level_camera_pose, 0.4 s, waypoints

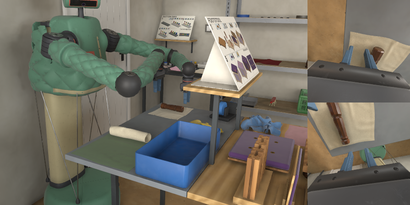R 28 447 1784, -1 100 -1, -49 -1 -87, 35. L 220 528 1822, -1 100 0, -50 -1 -87, 34. Base. Camera 1385, 1 28 96, 100 -2 0
R507612696499600499451499413035 L555632706499600500450499413034 B500500500

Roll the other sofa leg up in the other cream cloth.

R518618715500600500451500413035 L557641706500600500450500413034
